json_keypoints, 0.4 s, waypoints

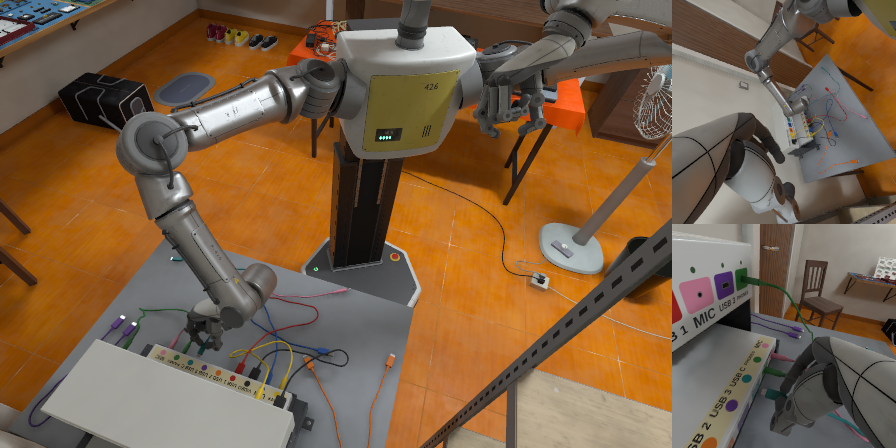R 474 -562 56, 37 -21 -90, -56 -83 -3, 0, tips 18 39 122, 19 62 124, 7 48 68, -11 46 60. L 443 32 566, 51 1 -86, 13 99 8, 16, tips 16 -28 122, 17 -73 124, 7 -47 80, -11 -43 71. Base. Camera 879 -369 923, -63 17 -76, 21 98 4
{"right": {"points": [429.6, -536.0, 164.1, 479.8, -553.4, 56.0, 468.6, -570.0, 55.4], "thumb": [17.8, 39.2, 122.3], "index": [19.0, 62.2, 123.5], "middle": [7.1, 48.4, 67.9], "ring": [-11.2, 46.4, 60.2]}, "left": {"points": [382.1, 30.8, 669.3, 445.2, 49.5, 567.4, 440.5, 13.9, 564.3], "thumb": [16.0, -27.7, 121.7], "index": [17.5, -73.4, 124.0], "middle": [7.2, -46.6, 79.9], "ring": [-10.6, -43.4, 71.1]}, "base": [0.0, 0.0, 0.000]}

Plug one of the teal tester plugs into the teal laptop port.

{"right": {"points": [427.1, -539.2, 164.4, 479.5, -553.7, 57.0, 468.4, -570.2, 55.6], "thumb": [17.9, 44.6, 120.3], "index": [19.9, 56.4, 120.8], "middle": [7.1, 48.2, 68.2], "ring": [-11.2, 45.6, 60.8]}, "left": {"points": [381.5, 31.2, 669.5, 444.7, 50.2, 567.6, 439.9, 13.9, 564.5], "thumb": [16.3, -27.3, 121.8], "middle": [7.2, -47.0, 79.1]}, "base": [0.1, 0.0, 0.001]}
